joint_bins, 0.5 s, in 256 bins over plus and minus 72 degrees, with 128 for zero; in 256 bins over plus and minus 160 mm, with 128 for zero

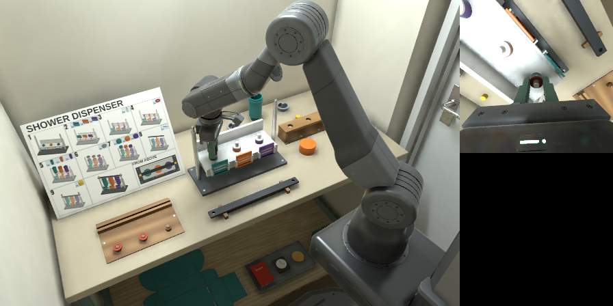R joints -28 44 81 0 55 -17, 559 196 111, 0 0 -100, -71 70 0, 25. Torso joints 511. Base. Camera -230 614 907, 63 -39 -67, -54 -84 -3

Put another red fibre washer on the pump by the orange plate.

128 125 127 128 132 128 87 128 128 128 128
